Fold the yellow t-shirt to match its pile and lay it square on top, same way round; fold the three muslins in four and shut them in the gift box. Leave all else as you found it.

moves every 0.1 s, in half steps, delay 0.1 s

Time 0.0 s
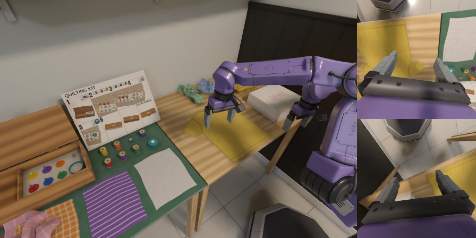C542 R637651401500600500405500469094e712560390 L541626383500600500405500469094e616557348

hold
R503480514502498500500 L492490497500494500500
R508450533502496502500 L479474490502484502500
R512420553504492502500 L464460486504476504500
R515404563504490504500 L458450482506470503500
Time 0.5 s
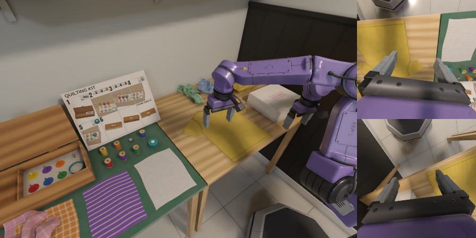C542 R637648403500600501405500468094e713560390 L539624382500600501406500465094e615557348

R515396567506490501500e538496502 L456448483506468503500
R515396569506490501500 L454446483504468504500
R513396569506490501500 L454448483504468504500
R516396571506490501500 L452448481504468504500
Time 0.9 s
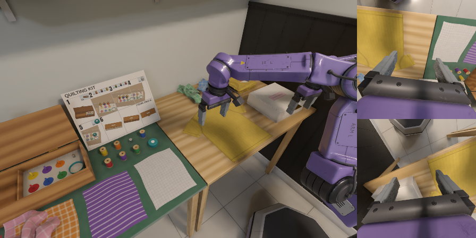C542 R640629415498600504407500462094e720559390 L531615379497600504414499448094e610555346

R515396569506490501500 L454448481506468503500
R515396569506490503500e509502505 L454446481506468503500
R512416555506492501500e505504506 L462456486504474504500
R508448535 L477472490502484502500
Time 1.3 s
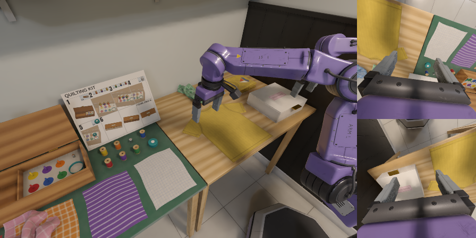C542 R642615424496600507409500458094e722559390 L525608377495600506423500436094e607555345

R504478516502498500500 L490490497
hold
hold
hold
R485490532506500503500 L470492487502486504500
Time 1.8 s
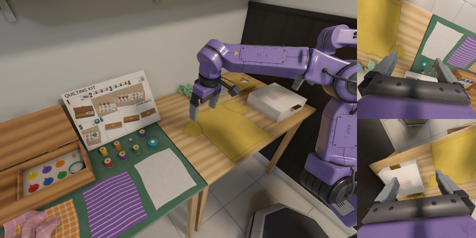C542 R643611428496600508410500456094e722559391 L522606376494600506427500432094e605555345

R471480563513500505500 L441488474503472506500e467506508
R458472593517500508500 L416482463505462510500e450508507
R453468602519500508500 L405484458505458510500e445510508
R451468604519500510500 L403482458505456512500e440512502
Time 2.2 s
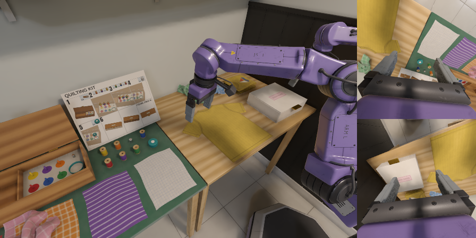C542 R639608435494599512410500456094e718561393 L516604373491599507435499424094e601555345

R455466603521500510500 L405480456505456512500e438514501
R455466603521500512500 L405480456505454512500e436516499
R453466606521500510500 L403480454507456511500e433518497
R451466606521500510500 L403482454505456512500
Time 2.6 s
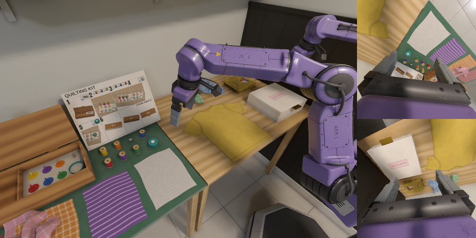C542 R632603451489597522410500456094e709565397 L501601366484598507454499411094e591558345

R453468602521500510500 L407482458505458512500
R466476574 L434488469503468508500
L462492482
R494494517
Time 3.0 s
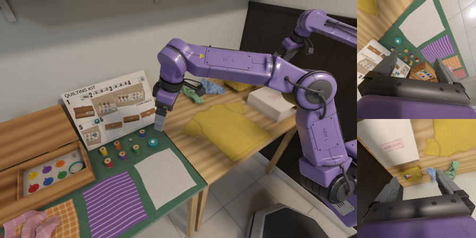C542 R625598466485594532410500456094e696574400 L486599360478597505476500403094e580561344

hold
hold
hold
B500500503
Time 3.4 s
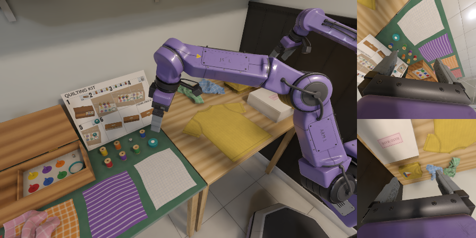C542 R624598469484593533410500456094e694576400 L485598359477597505479500402094e579561344

B500500510
B500500521
B500500534
R496498496 L500500496 B500500546
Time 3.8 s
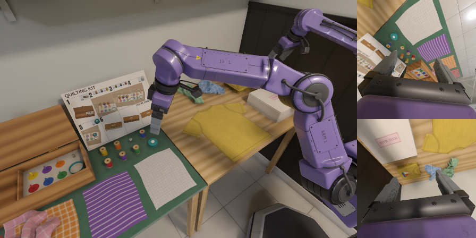C542 R620598468483593533411500454094e692576401 L484598354476597504481499402094e578561342

L499500494 B500500556
L499500494 B500500564
B500500571
R500500498 B500500577
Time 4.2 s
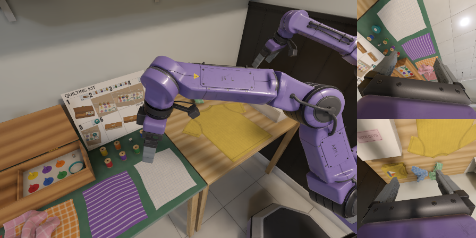C542 R599598458478593530419500442094e679576403 L480598326476597501496500400094e576561328

B500500582
L500500498 B500500585
B500500586
L502498498 B500500585
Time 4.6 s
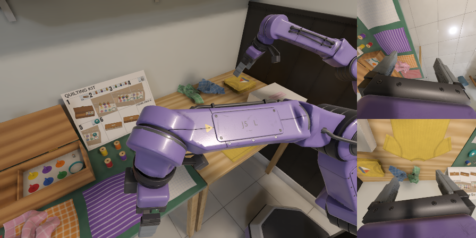C542 R569598438472593525434500425094e660576402 L483598283477597495518500402094e576561306

B500500583
L502498500 B500500579
B500500573
B500500566
